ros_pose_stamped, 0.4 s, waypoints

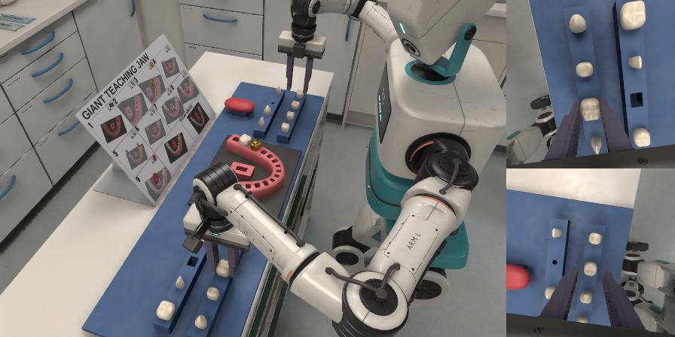R 359 -273 116, 1 0 -100, -99 13 -1, 41. L 441 358 59, 0 0 -100, 99 -13 0, 30. Base. Camera 298 786 799, 13 -70 -70, -98 -19 0
right_pose: {position: {x: 0.3586, y: -0.2730, z: 0.1163}, orientation: {x: -0.659, y: 0.752, z: -0.003, w: 0.002}}
right_gripper: {position: 0.0407}
left_pose: {position: {x: 0.4409, y: 0.3578, z: 0.0585}, orientation: {x: -0.752, y: -0.660, z: 0.002, w: 0.001}}
left_gripper: {position: 0.0295}
base: {forward: 0.0000, left: 0.0000, turn_left: 0.000}

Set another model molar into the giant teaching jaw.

right_pose: {position: {x: 0.3581, y: -0.2731, z: 0.1168}, orientation: {x: -0.657, y: 0.754, z: -0.002, w: 0.004}}
left_pose: {position: {x: 0.4428, y: 0.3480, z: 0.1185}, orientation: {x: -0.751, y: -0.660, z: 0.002, w: 0.001}}
left_gripper: {position: 0.0001}
base: {forward: 0.0000, left: 0.0001, turn_left: 0.000}
